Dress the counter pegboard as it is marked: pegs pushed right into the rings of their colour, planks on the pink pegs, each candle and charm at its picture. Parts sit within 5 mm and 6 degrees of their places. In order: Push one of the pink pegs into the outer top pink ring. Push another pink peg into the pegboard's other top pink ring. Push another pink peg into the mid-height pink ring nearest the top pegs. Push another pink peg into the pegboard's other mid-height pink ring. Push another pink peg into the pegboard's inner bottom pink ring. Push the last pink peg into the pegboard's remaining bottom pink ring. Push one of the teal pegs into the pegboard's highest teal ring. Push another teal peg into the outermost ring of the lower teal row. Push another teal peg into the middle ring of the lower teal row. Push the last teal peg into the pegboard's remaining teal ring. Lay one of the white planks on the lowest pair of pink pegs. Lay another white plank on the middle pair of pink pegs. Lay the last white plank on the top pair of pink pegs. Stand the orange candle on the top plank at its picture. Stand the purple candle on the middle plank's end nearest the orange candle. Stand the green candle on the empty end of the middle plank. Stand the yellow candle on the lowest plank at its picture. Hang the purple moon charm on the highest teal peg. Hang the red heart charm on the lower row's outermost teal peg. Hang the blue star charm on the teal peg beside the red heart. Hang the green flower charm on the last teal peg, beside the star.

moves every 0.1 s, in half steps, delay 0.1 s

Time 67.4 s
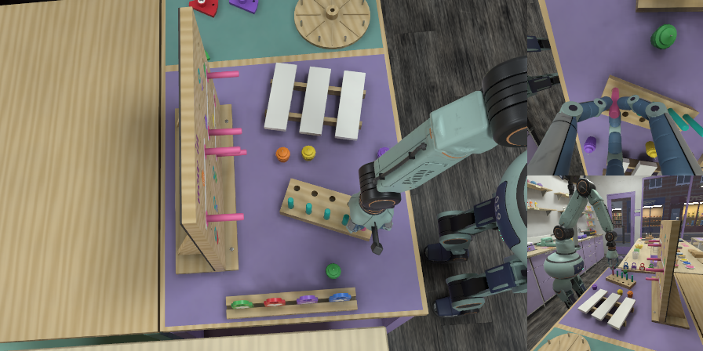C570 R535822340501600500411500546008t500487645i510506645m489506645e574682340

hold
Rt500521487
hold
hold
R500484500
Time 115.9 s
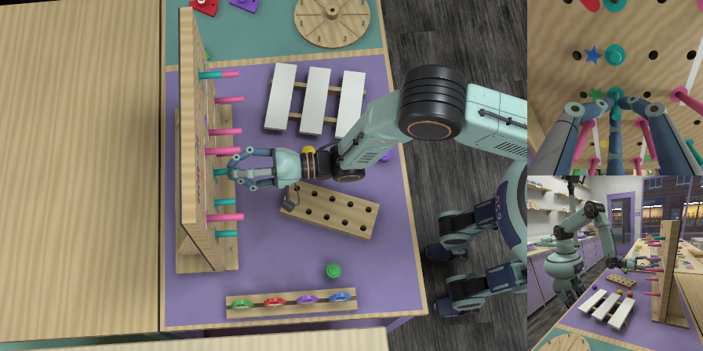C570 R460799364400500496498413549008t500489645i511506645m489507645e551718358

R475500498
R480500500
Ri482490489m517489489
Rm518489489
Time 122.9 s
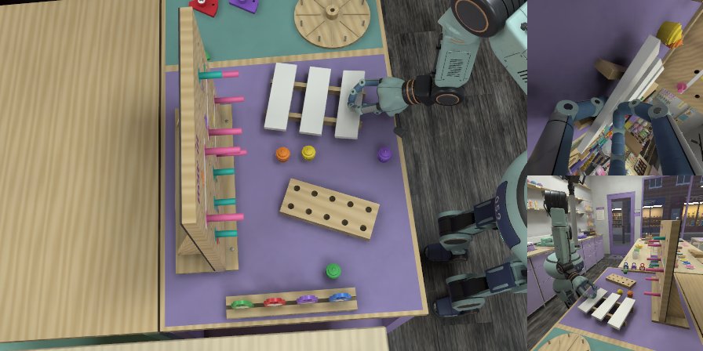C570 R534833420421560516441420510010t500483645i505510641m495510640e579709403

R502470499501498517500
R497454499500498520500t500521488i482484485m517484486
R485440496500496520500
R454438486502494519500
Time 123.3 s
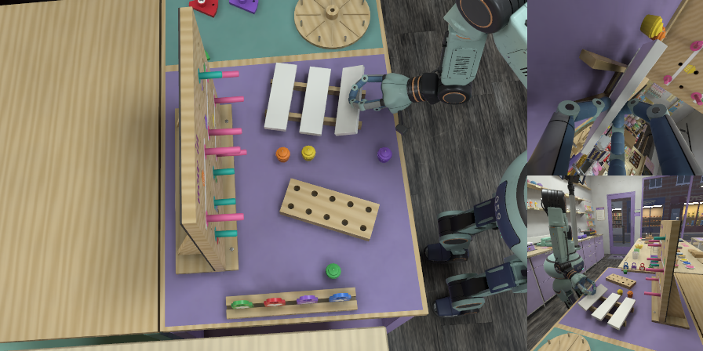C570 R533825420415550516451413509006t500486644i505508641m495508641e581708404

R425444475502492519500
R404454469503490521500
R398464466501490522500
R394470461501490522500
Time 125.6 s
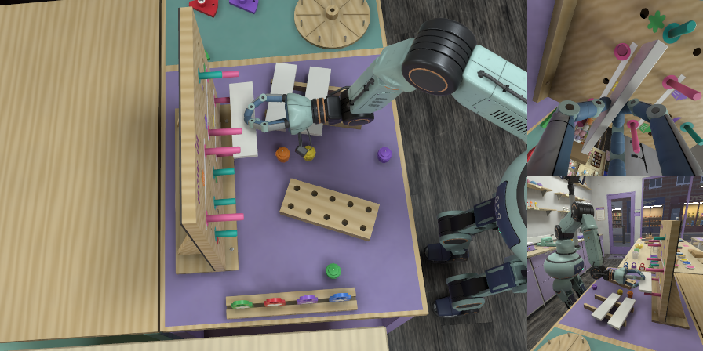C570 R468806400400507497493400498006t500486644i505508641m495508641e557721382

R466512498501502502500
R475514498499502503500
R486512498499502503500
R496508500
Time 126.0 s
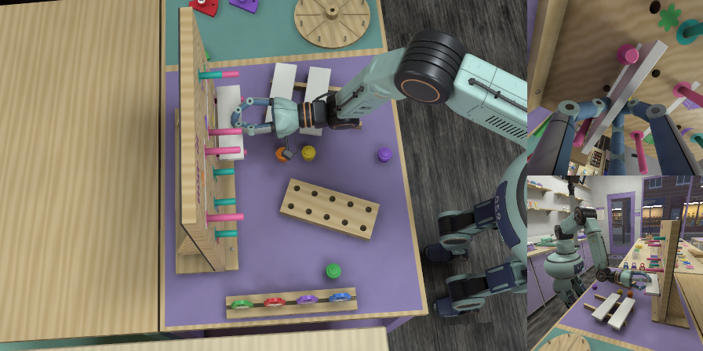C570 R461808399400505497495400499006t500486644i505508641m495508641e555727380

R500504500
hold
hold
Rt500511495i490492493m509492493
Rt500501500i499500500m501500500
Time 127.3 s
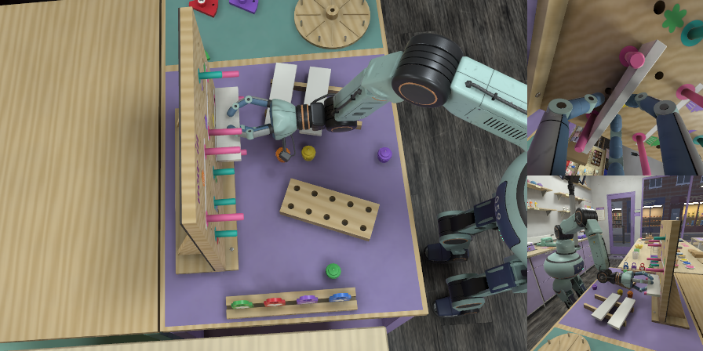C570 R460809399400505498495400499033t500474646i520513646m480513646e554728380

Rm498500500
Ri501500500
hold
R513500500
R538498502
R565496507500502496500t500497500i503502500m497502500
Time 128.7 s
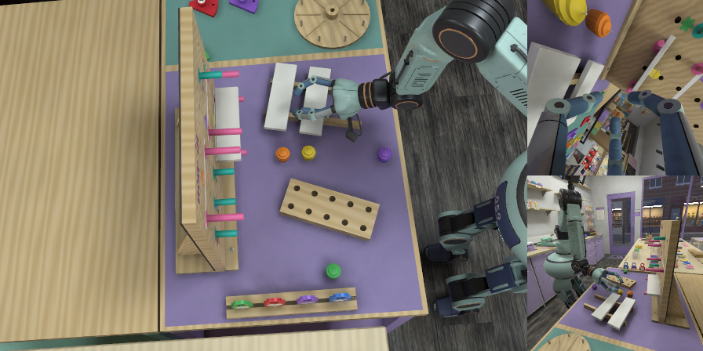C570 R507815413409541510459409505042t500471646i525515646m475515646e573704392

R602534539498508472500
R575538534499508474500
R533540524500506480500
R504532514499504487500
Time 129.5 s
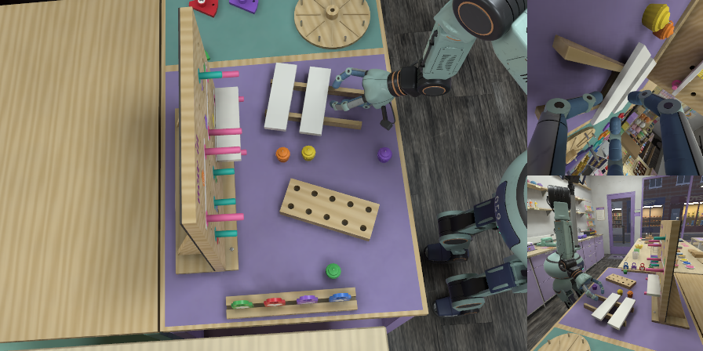C570 R525827422422560515440420510042t500471646i525515646m475515646e578704398

hold
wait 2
R489512501502502499500
R478526501
R478528501
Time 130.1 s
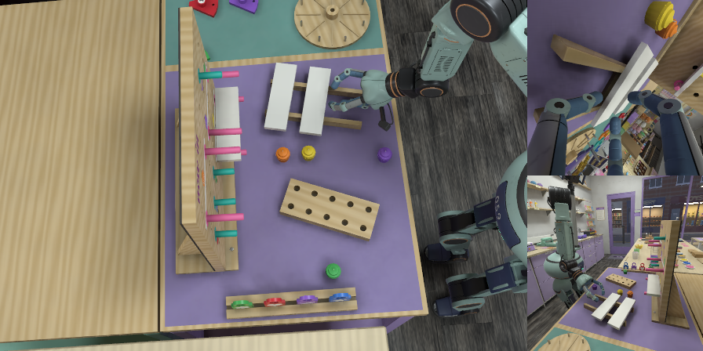C570 R523830423422561516440420510042t500471646i525515646m475515646e576707398

R483522501
R486514502
R486508502
R476502505
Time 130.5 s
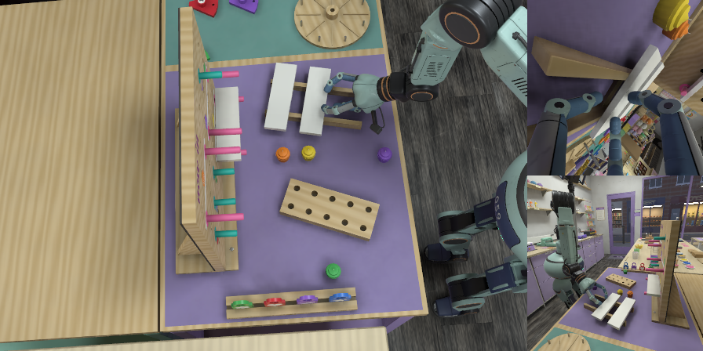C570 R520833423422560516440420510042t500471646i525515646m475515646e574710398

R465500505
R465500505
R476500505
R488500503
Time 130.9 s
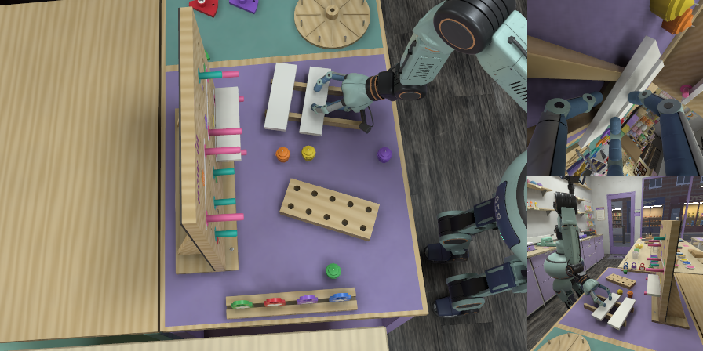C570 R513833424422561516440420510042t500471646i525515646m475515646e572711396

hold
R500500500
Rt500505500i495497500m504497500
Rt500511500i490494500m509494500
Rt500511500i490494500m509494500
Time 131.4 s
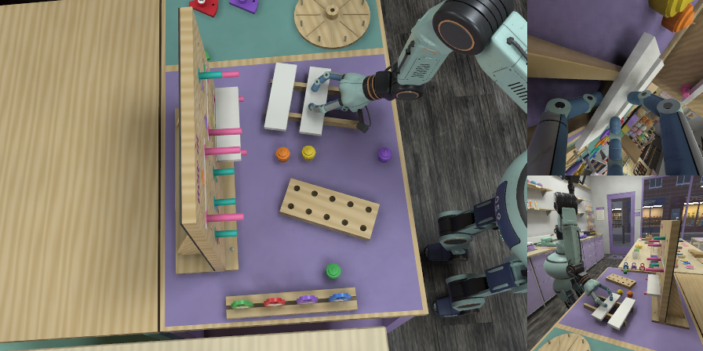C570 R512833424422561516440420510035t500475646i522513647m478513646e571711396

Rt500503500i490494500m510494500
Rt500504498i494495497m505496497
Rt500514493i483488489m516489490
Rt500524487i474482479m525483480
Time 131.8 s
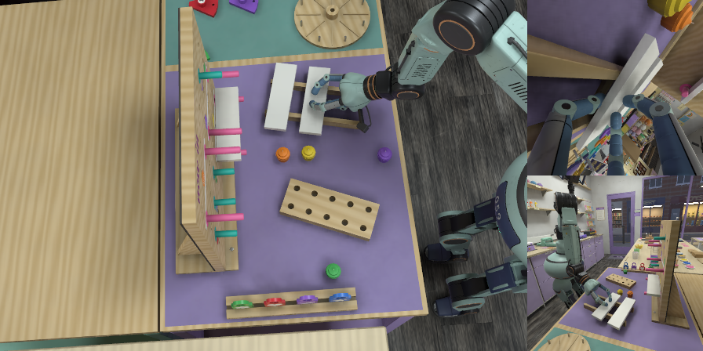C570 R512833424422560516441420510025t500478647i515512647m484511646e571711396

Rt500524486i475482479m525483480
Rt500523487i481483484m520483484
Ri483484486m518484486
Ri484484487
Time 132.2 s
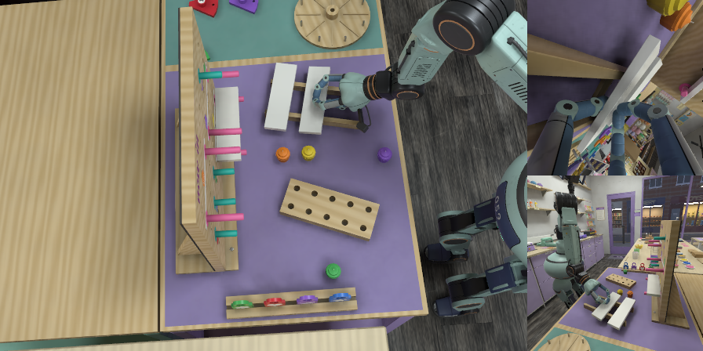C570 R512833425421560516441420509010t500483645i505509640m494510640e571711396

hold
hold
R502488499499500507500
R502468499499500518500
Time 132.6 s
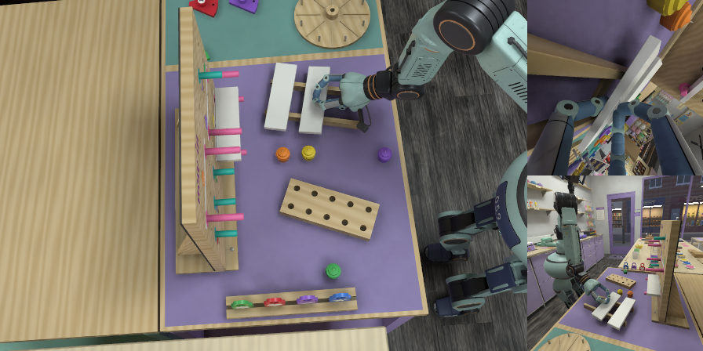C570 R512832424421559516442419509009t500484644i504509641m494510641e571711396

R500448500500498520500t500521488i483483485m518484485
R497430497502496519500
R488408488501494517500
R477396480500492515500
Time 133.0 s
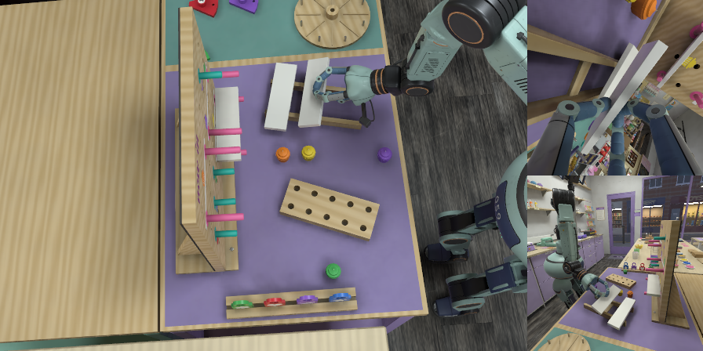C570 R511816423412546515455411508006t500486643i504508641m494508642e575704395

R463392468501492517500
R454400462502492519500
R444404455501490522500
R436410452502488523500
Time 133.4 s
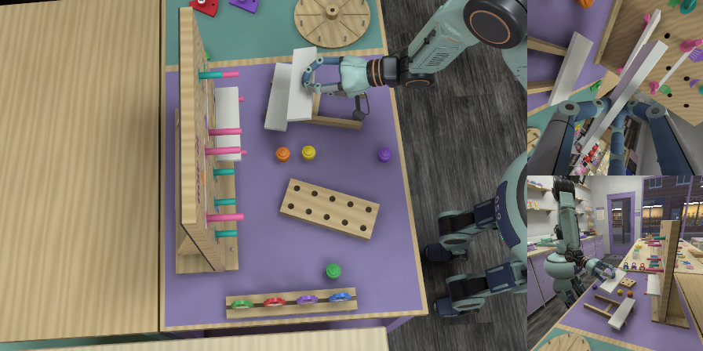C570 R501793415406533509467406504006t500486643i504508641m494508642e579692385

R430420449502488523500
R423430447502488523500
R416444451502488523500
R416462457501488522500
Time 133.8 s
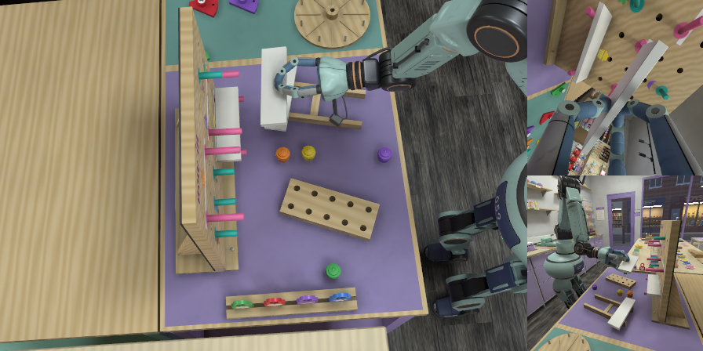C570 R486779405402519502481402501006t500486643i504508641m494508642e577689379

R429484471501492517500
R449500486501496513500
R471506494
R488504499501498502500
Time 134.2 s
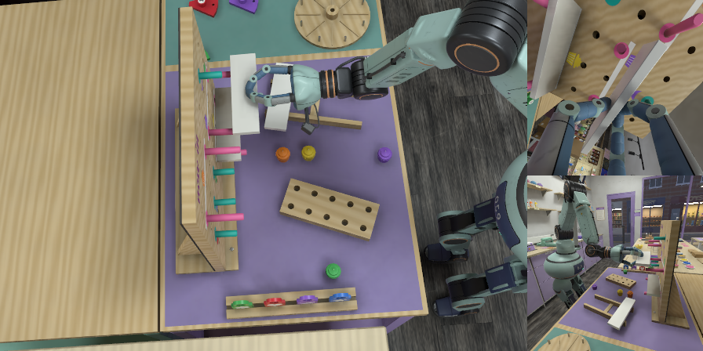C570 R472775400400508497492400499006t500486643i504508641m494508642e570695376

hold
R501500502
R500500500
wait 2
R490504492
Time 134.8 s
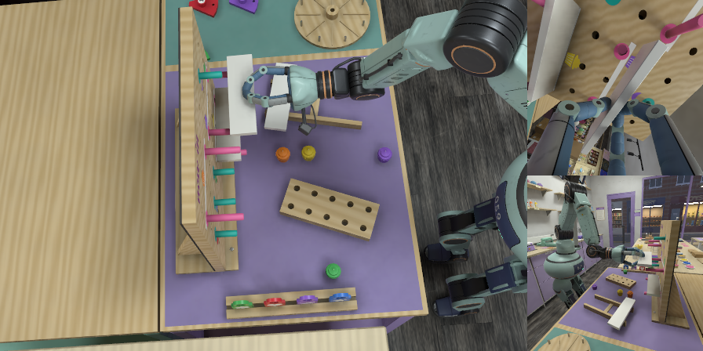C570 R471776400400507497493400498006t500486643i504508641m494508642e569696376

R477506484
R471510480499500503500
R468512479500500504500
R473516484501502506500
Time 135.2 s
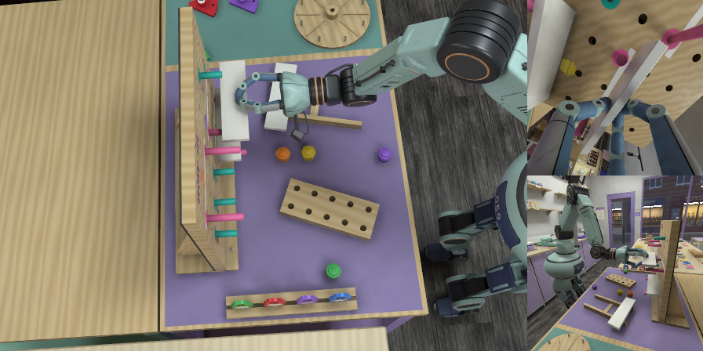C570 R466778396400506497494400499006t500486643i504508641m494508642e565700374

R476516487502500508500
R488514492
R497508499
hold
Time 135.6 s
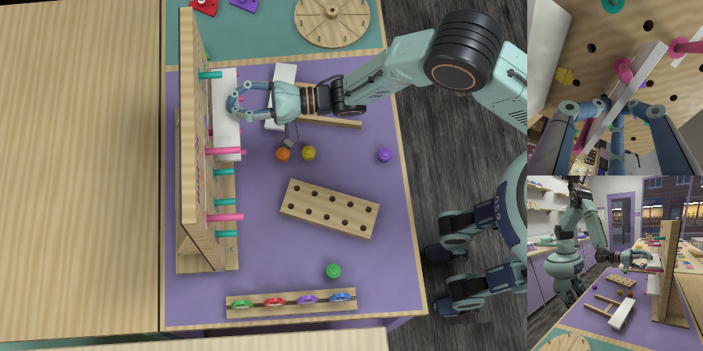C570 R462780394400502497498400498007t500486643i504509641m494509642e562704374

hold
R500502500
hold
Rt500515492i486488489m514488489
Rt500505498i495495497m505496497
Rt500499500i501500500m499500500
Rt500497500i503501500m497501500
Rt500495500i504502500m496502500
Rt500490501i512503502m490503502
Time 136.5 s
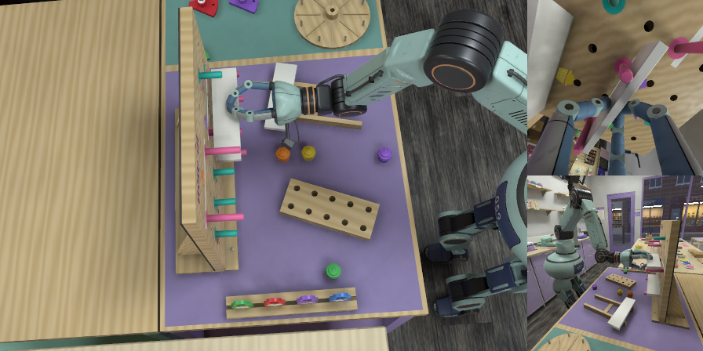C570 R462780394400502497498400498012t500484644i507510642m492510642e562704374

Rt500491502i516504504m486504504
Rt500494502i517503504m486502504
Ri509501503m492501503
Rt500499501i503500501m497500501
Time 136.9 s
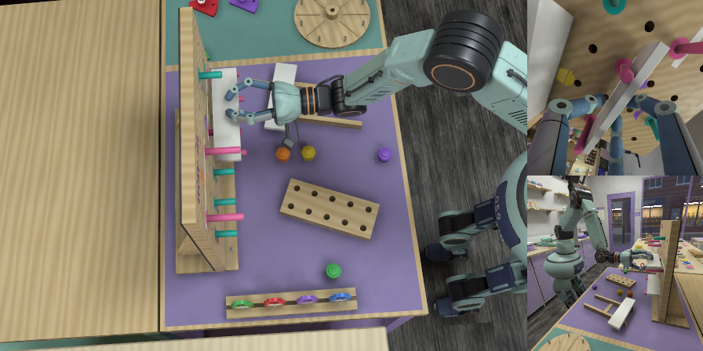C570 R462780394400502497498400498035t500475646i522514646m478513646e562704374

hold
hold
R498496501500500496500
R496492502499500489500t500505500i495497500m505497500
Rt500511500i490494500m510494500
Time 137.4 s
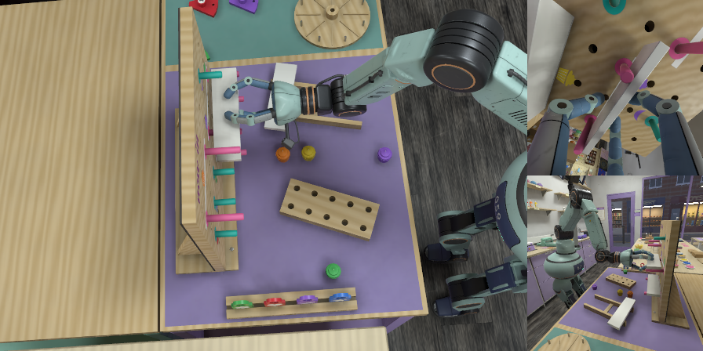C570 R462780394400503497497400498037t500474646i524514646m477514647e563703374

Rt500511500m510494500
Rt500503499i496498498m505497498
Rt500510495i487492493m514492492
Rt500517490i479488486m521487485
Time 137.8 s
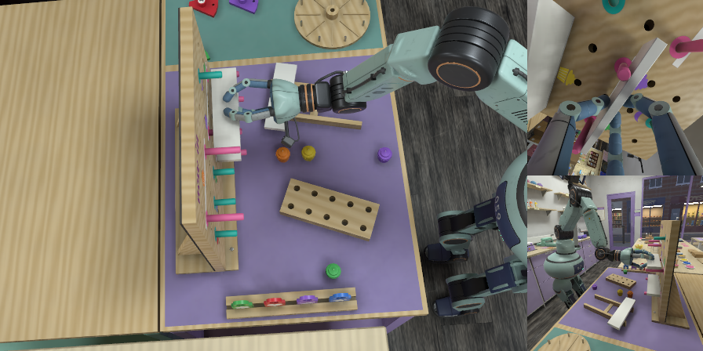C570 R462780394400507497493400498018t500482646i515509646m486509646e564702373

R501498502t500522487i475485482m525485481
R501496502t500523486i479486483m520485483
R500494500t500524486i481485484m520485483
hold
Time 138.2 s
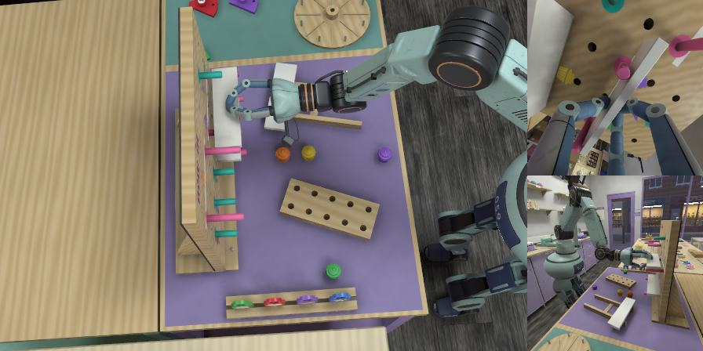C570 R462779395400507497493400498006t500484645i506507642m495507642e564701373

R500498500i481485484
hold
hold
R495498509
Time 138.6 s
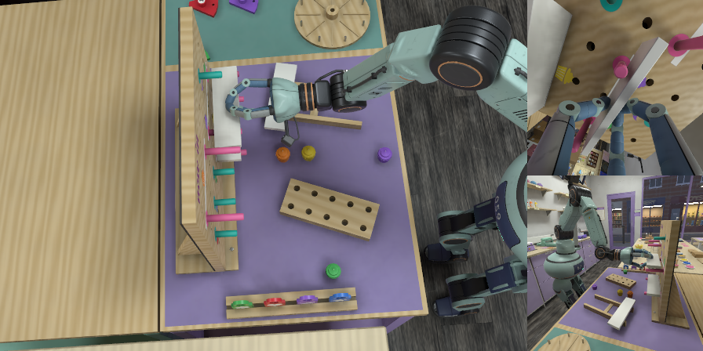C570 R462779395400507497493400498006t500485645i506507642m495507642e564701373

R489498518499502503500
R488498521
R489498518499502503500
R493500510
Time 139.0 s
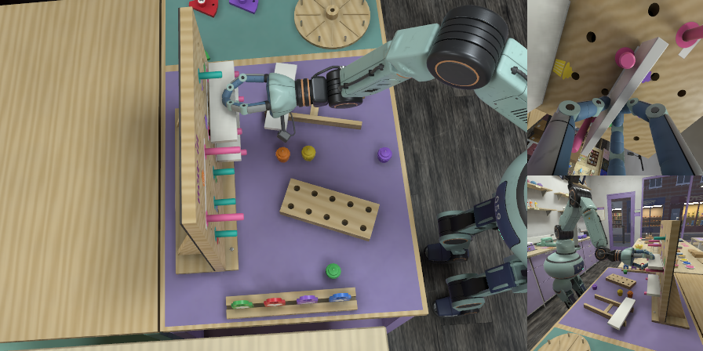C570 R460778398400506497494400499006t500485645i506507642m495507642e564702375

R496504502
R500504500
hold
hold
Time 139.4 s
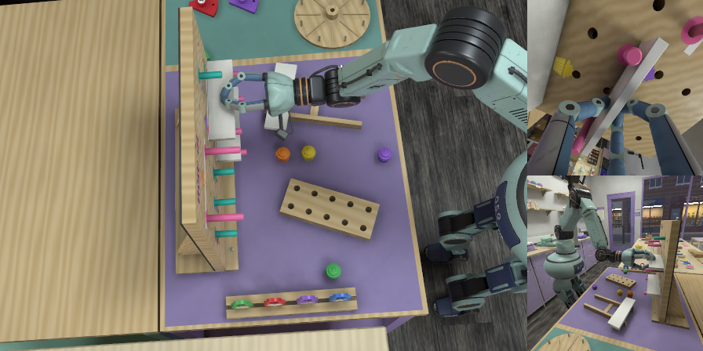C570 R459779399400505498495400499006t500485645i506507642m495507642e563704375

hold
Rt500512494i490492493m510492493
Rt500500501i499500500m501500500
Rt500498500i502501500m498501500
Rt500496500i503502500m497502500
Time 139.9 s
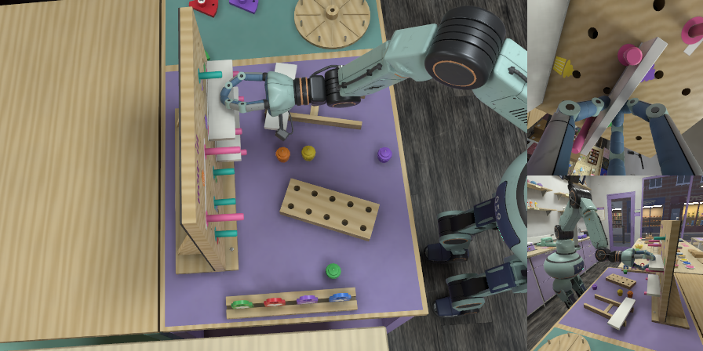C570 R459779399400505498495400499008t500483646i507508642m494508642e563704375

Rt500492499i509504501m491504501
Rt500491500i511504503m488504503
Rt500491501i511504504m488504504
Rt500497501i508502503m491502503
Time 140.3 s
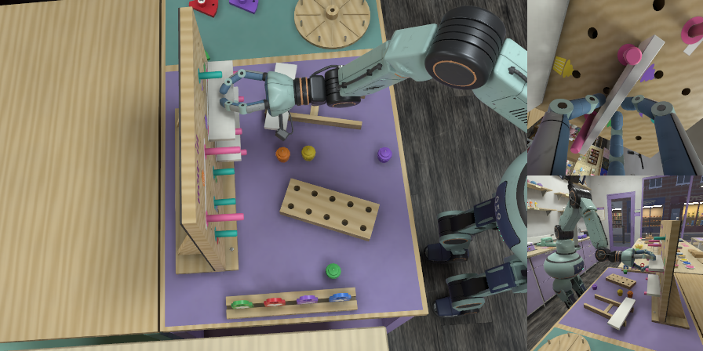C570 R459779399400505498495400499029t500473646i517512645m483512645e563704375

Rt500500501i505501502m494502502
Ri503501501
Ri502501500
Rm499500500
hold
R513500500i501500500
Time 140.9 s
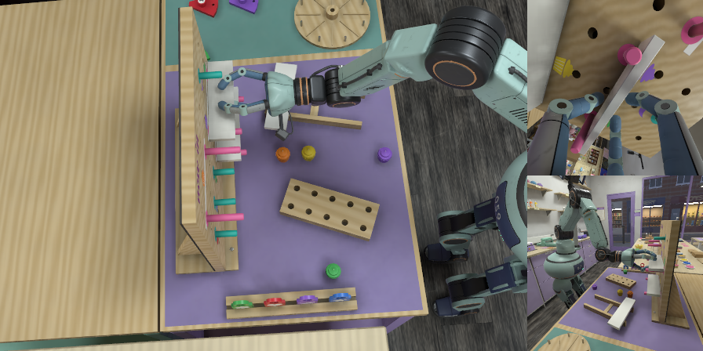C570 R459779399400505498495400499036t500473647i522513646m478513647e563704375

R538498502
R561504509500502496500t500497500i503501500m497502500
R576516518500506485500
R576540531499508474500
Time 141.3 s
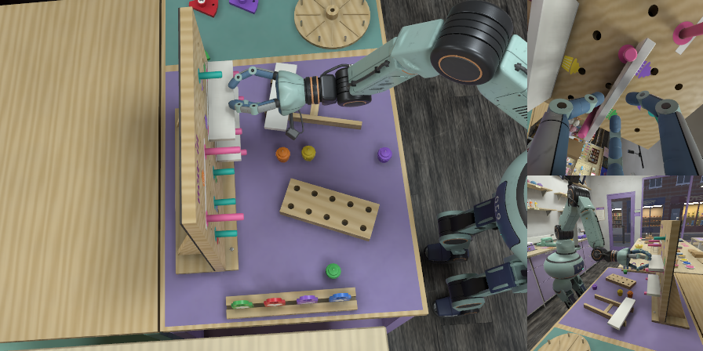C570 R467779400400506499494400499038t500473647i523513646m477513647e566700376

R566570547498510468500
R561590556497512464500
R564592557497512464500
R571590553498512468500
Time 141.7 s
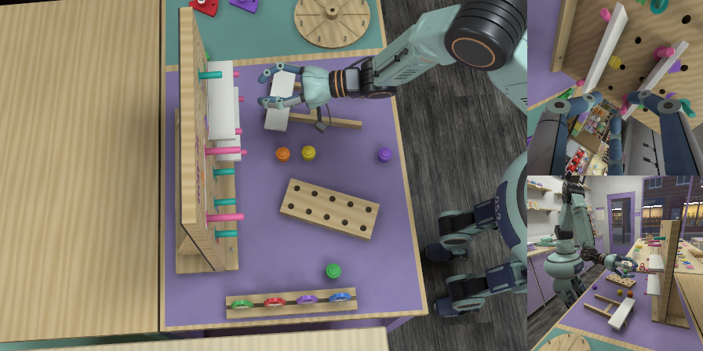C570 R482793409404528506472404502043t500470647i525514646m475515647e570697381

R574586552499510470500
R570582547498510472500
R567582544498510472500
R545574536498508477500
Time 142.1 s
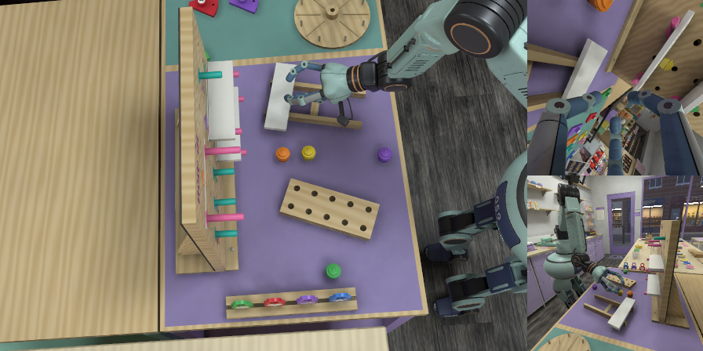C570 R500815421415551513449414507043t500470647i525514646m475515647e573703390

R514558525499506483500
R492536512499504489500
R489518505
hold
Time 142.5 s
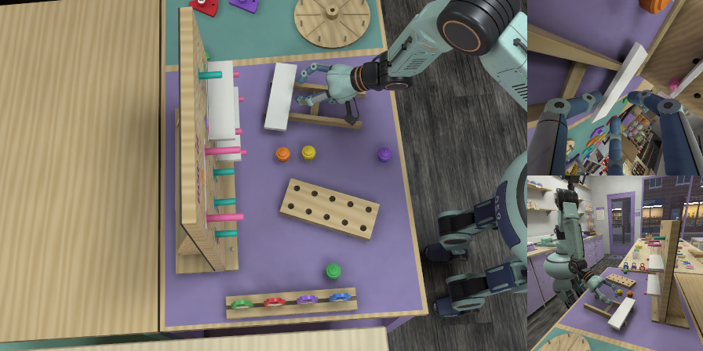C570 R503826426422560515441420510043t500470647i525514646m475515647e571708393

hold
R500500500
hold
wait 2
R489514501
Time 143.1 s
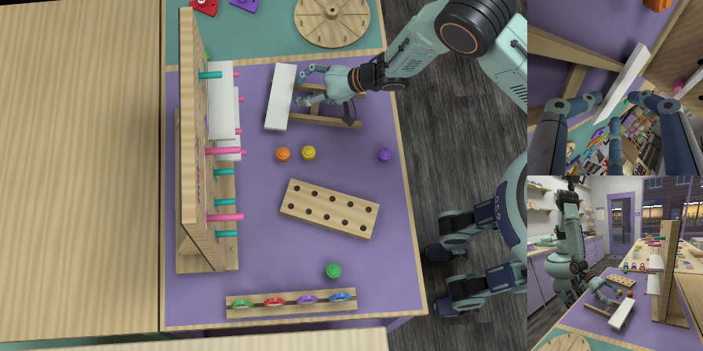C570 R503827426422560515440420510043t500470647i525514646m475515647e571708393

R481528502
R479530503
R483522501
R487514501
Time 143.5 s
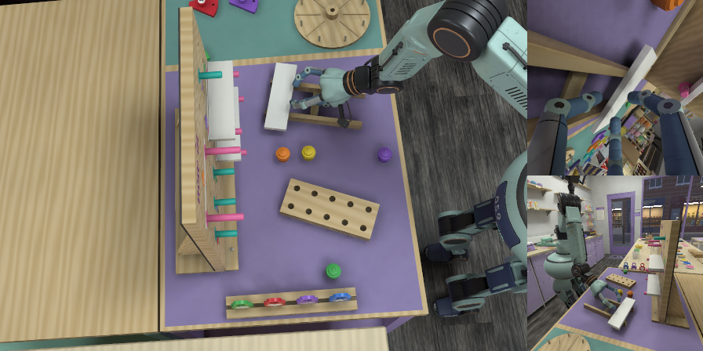C570 R500831427422560515440420510043t500470647i525514646m475515647e568713393

R484506503502500499500
R474502505
R465502505
R467502504
